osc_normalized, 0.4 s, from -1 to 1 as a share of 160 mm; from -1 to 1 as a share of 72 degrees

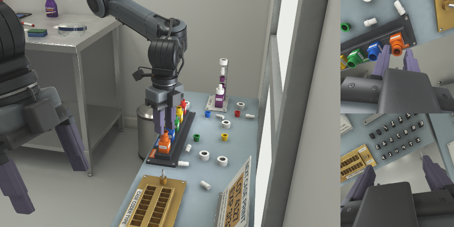R 380 -275 272, 34 0 -94, 0 -100 0, 94. L 284 199 100, 0 0 -100, -29 -96 0, 30. Base. Camera 713 -544 586, -43 78 -46, 87 49 1

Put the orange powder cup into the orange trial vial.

[0.000, 0.000, 0.000, 0.000, 0.000, 0.000, -1.00, -0.004, 0.000, 0.010, 0.000, 0.000, 0.000, 0.73, 0.000, 0.000, 0.000]
